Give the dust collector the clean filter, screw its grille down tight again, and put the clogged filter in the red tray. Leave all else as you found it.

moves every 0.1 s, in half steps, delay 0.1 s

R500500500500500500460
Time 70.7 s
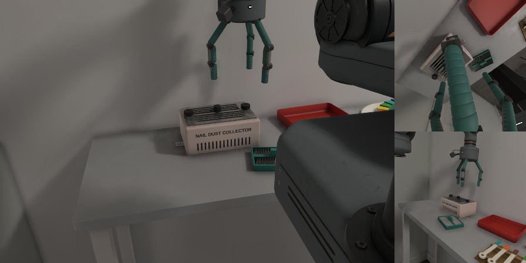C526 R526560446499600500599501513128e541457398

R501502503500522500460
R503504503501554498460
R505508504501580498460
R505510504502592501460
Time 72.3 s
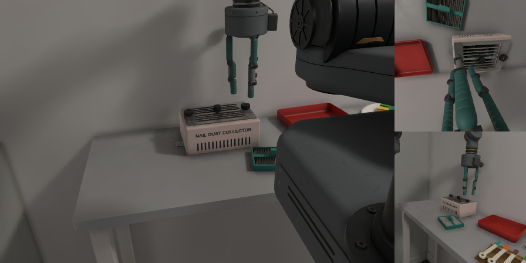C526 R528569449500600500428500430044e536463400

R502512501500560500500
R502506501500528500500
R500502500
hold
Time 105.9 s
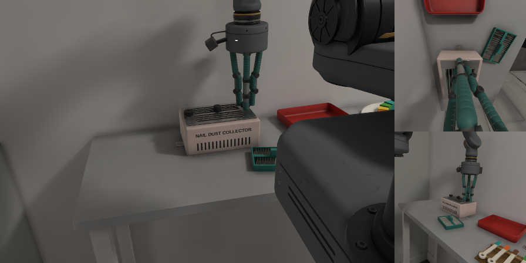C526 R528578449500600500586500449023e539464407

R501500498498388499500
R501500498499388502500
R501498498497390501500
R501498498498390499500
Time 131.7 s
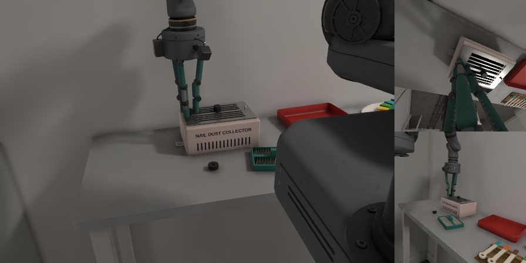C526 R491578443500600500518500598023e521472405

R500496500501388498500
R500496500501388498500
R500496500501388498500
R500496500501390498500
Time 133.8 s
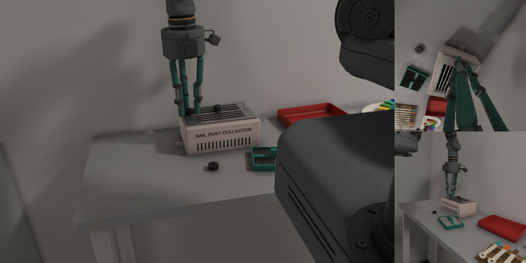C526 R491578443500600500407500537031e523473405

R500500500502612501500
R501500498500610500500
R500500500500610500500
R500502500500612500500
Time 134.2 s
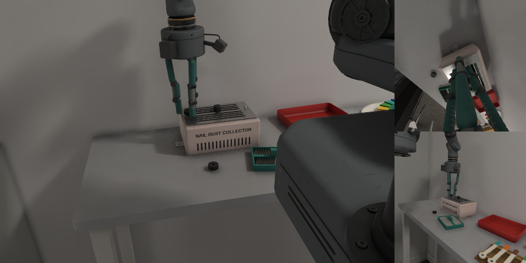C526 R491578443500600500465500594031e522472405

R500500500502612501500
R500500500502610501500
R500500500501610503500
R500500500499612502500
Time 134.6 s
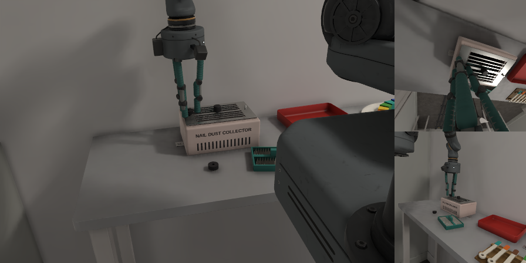C526 R491578443500600500546500589031e521471404

R500500500500612500500
R500500500500610500500
R500500500502610501500
R500500500502612501500
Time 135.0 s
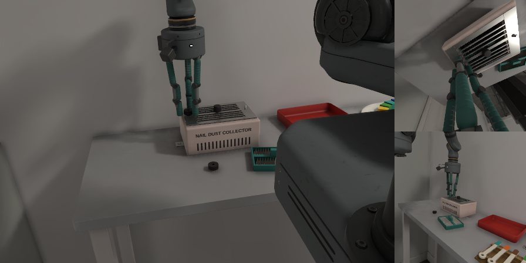C526 R491578443500600500597500525031e520471404

R500500500500612500500
R500500500500610500500
R500500500500610500500
R501500498502612501500
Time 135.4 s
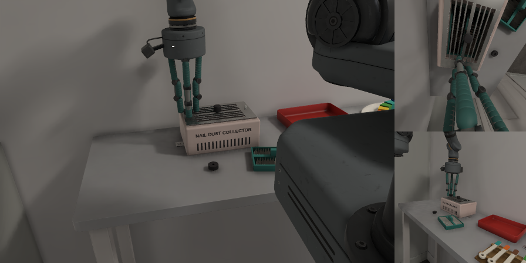C526 R491578443500600500584500445031e518471403

R500500500502612501500
R498500499500610500500
R500502500500610500500
R500502500500612500500
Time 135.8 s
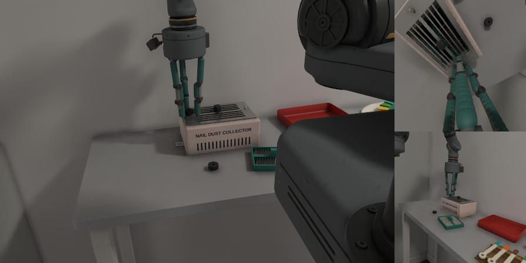C526 R491578443499600500516500401031e517471402

R500500500500612500500
R500500500501582498500
R500500500501536498500
R500500500500508500500
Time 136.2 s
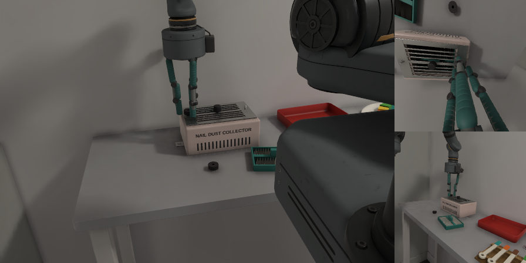C526 R491578443500600500443500418031e515471401

R502500501500500500489
hold
hold
hold
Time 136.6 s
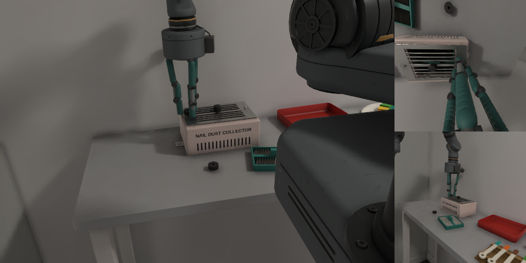C526 R491578443500600500440500420026e515471401

hold
hold
R503498499500500500496
R503498499500472500500
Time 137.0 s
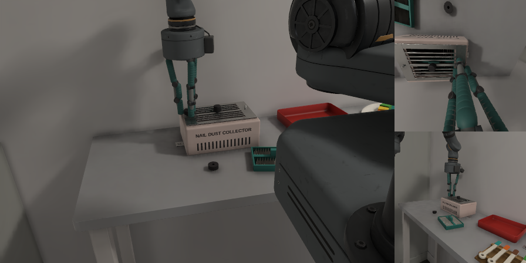C526 R491578443500600500441500419023e515471401

R503498499500426500500
R503498499500396500500
R503498499500388500500
R502498501500388500500
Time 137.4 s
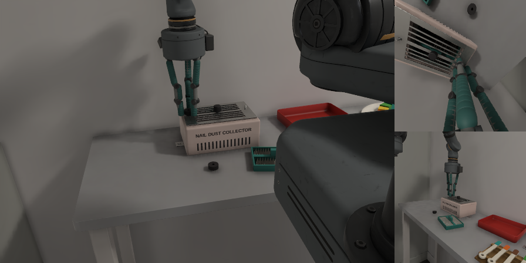C526 R491578443500600500493500400023e516471401

R502498501498388499500
R502498501498388499500
R502498501500388500500
R502498501500388500500
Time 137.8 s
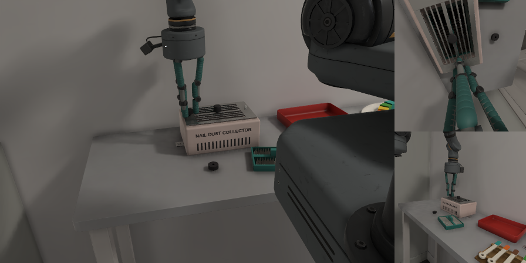C526 R491578443500600500569500427023e517471403

R502498501500388500500
R500498500500388500500
R500496500501388498500
R500496500501388498500
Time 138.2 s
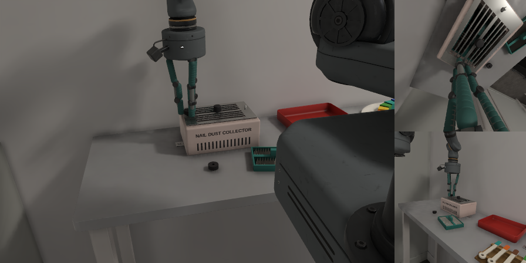C526 R491578443500600500600500503023e519471404

R499496502498388499500
R499496502498388499500
R500496500501388498500
R500496500501388498500
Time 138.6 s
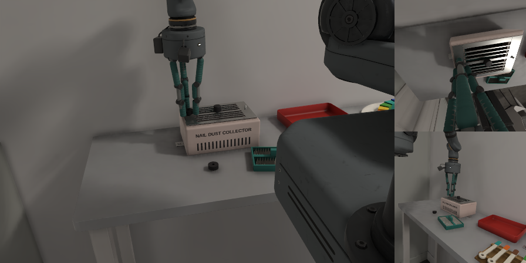C526 R491578443500600499565501576023e521471404

R500496500500388500500
R500496500500388500500
R500496500501390498500
R500496500500390500500
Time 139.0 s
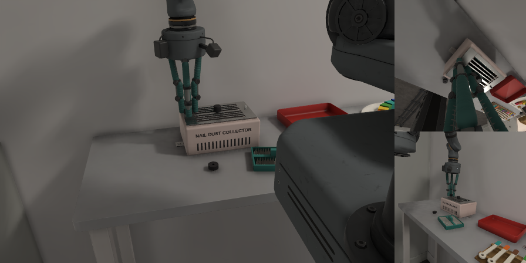C526 R491578443500600500487500599023e522472405

R500496500500388500500
R500496500501388498500
R500496500501388498500
R500496500500390500500
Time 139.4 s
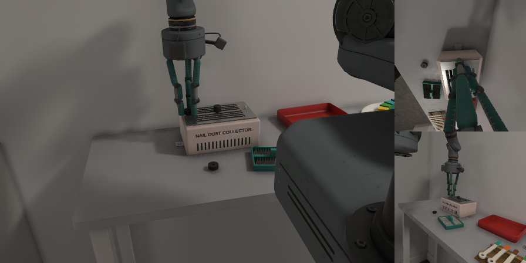C526 R491578443500600500418500557023e523473405

R500494500500390500500
R501494498501418498500
R501494498501462498500
hold
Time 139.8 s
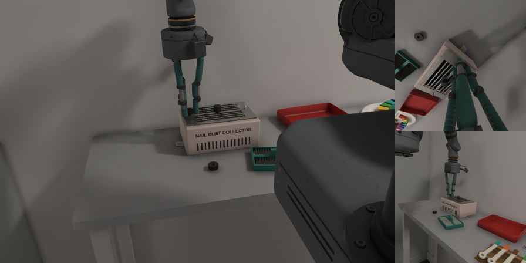C526 R491578443500600500400500493023e524473405

R500494500500500500500
hold
R501500498
hold
hold
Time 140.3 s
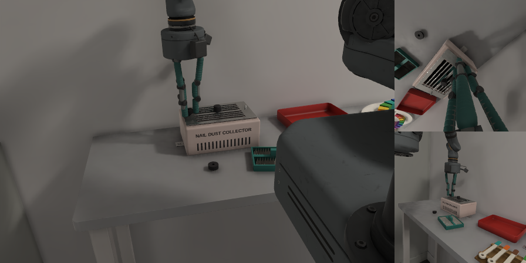C526 R491578443500600500400500492023e524473405

hold
hold
R501498498500500500510
R501498498500500500508
R500500500
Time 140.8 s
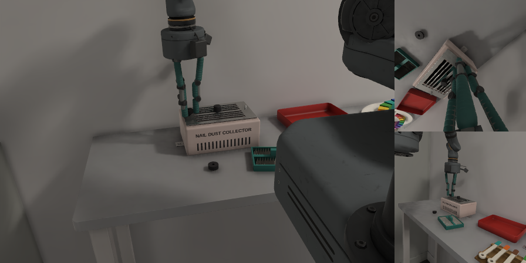C526 R491578443500600500400500492026e524473405

hold
R499500502500520500500
R500498500500564500500
R500496500500598500500
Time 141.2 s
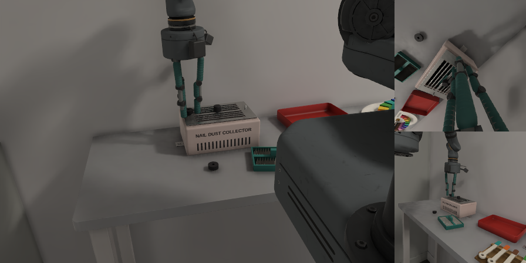C526 R491578443500600500400500504031e524473405

R500498500502610501500
R500500500502612501500
R501500498500612500500
R501500498500612500500
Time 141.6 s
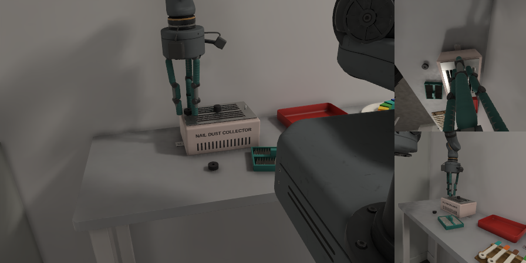C526 R491578443500600500435500576031e523472405

R500500500500612500500
R500500500501610503500
R500500500502610501500
R500500500500612500500
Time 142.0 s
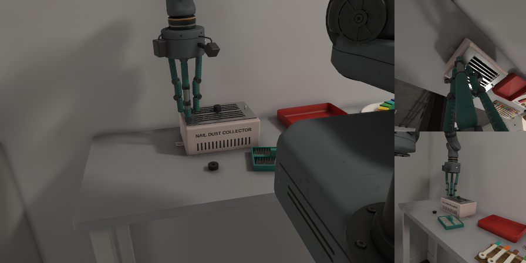C526 R491578443500600500512500599031e522472405

R500500500500612500500
R500500500500610500500
R500500500502610501500
R500500500502612501500
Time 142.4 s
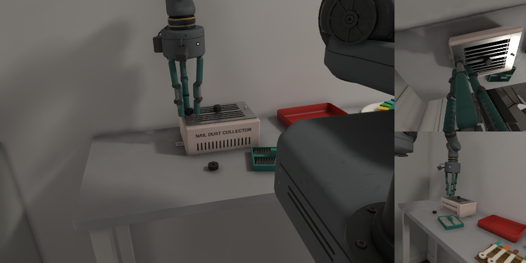C526 R491578443500600499582500557031e521471404

R500500500502612501500
R500500500500610500500
R500500500500610500500
R500502500502612501500
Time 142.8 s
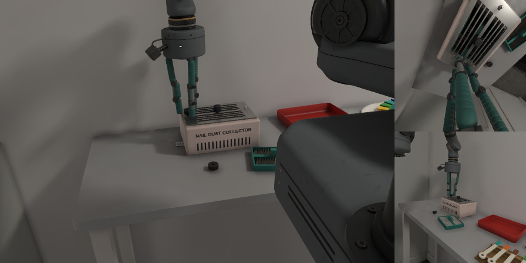C526 R491578443500600500598500478031e519471404

R500502500502612501500
R500500500500610500500
R500500500500610500500
R500500500502612501500
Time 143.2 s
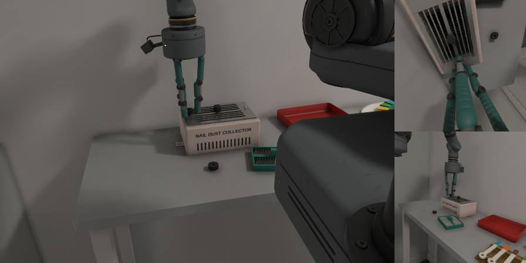C526 R491578443500600499549500413031e518471403

R500500500502612501500
R500500500500610500500
R500500500500610500500
R500500500500590500500
